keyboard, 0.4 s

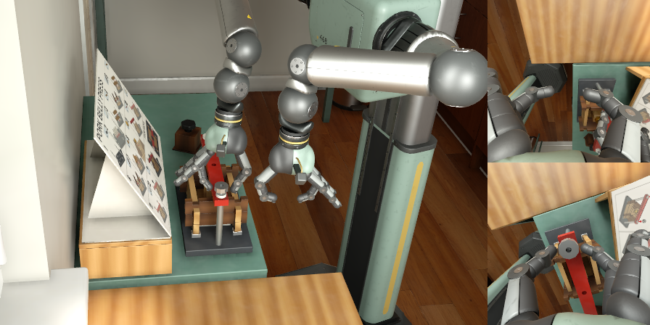R 4 890 1263, -4 98 -18, -100 -3 6, 38, tips 0 -28 145, 23 97 134, 0 27 147, -23 99 132. L 142 856 1165, 0 100 0, -100 0 -7, 41, tips 0 30 129, 23 -102 129, 0 -29 131, -23 -100 131. Base. Camera 1078, 3 55 84, 100 -6 0

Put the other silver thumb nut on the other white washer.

R> a1 r30 w8 z2 thumb 0 -1 0 index 0 2 -2 middle 0 1 0 ring 0 1 -1
